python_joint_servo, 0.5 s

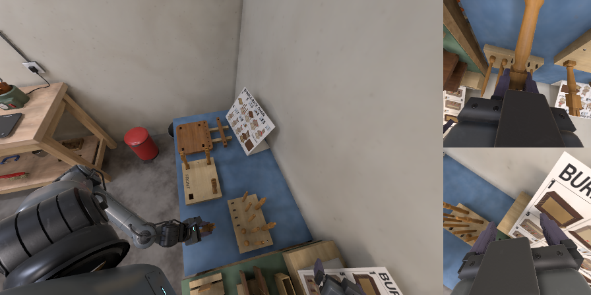R joints -18 1 2 141 -12 -86 -3, 409 -247 368, 60 -3 -80, 19 -97 17, 94. L joints -15 55 -71 123 35 -34 -156, 211 151 162, 55 -31 -77, 46 89 -2, 31. Torso joints 558. Base. Head 46 57. Camera 208 50 978, 38 39 -84, 72 -69 0
right.servo_j([-0.314, 0.020, 0.038, 2.452, -0.217, -1.496, -0.049])
right.gripper.move(0.094)
left.servo_j([-0.261, 0.966, -1.242, 2.154, 0.612, -0.589, -2.724])
left.gripper.move(0.031)
torso.move(0.558)
base.move(0.000, 0.000, 0.000)
head.move(0.804, 0.995)

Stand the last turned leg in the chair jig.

right.servo_j([-0.314, 0.024, 0.037, 2.452, -0.218, -1.496, -0.045])
left.servo_j([-0.401, 1.195, -1.201, 1.849, 0.971, 0.357, -2.401])
left.gripper.move(0.000)
head.move(0.806, 0.995)
